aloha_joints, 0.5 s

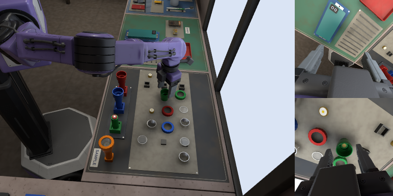R joints 116 49 43 90 87 75 -5, 542 -321 57, 0 0 -100, -25 97 0, 58. L joints 137 -3 25 70 8 -83 50, 581 82 230, 0 0 -100, 0 -100 0, 94. Torso joints 683. Base. Camera 224 -873 722, 26 60 -75, 94 -35 4
[2.386, -0.049, 0.444, 1.217, 0.132, -1.446, 0.878, 1.00, 2.018, 0.850, 0.748, 1.577, 1.527, 1.314, -0.094, 0.62, 0.683, 0.000, 0.000, 0.000]

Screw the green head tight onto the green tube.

[2.385, -0.049, 0.444, 1.217, 0.132, -1.446, 0.878, 1.00, 1.963, 0.839, 0.751, 1.559, 1.525, 1.263, -0.073, 0.62, 0.683, 0.000, 0.000, 0.000]
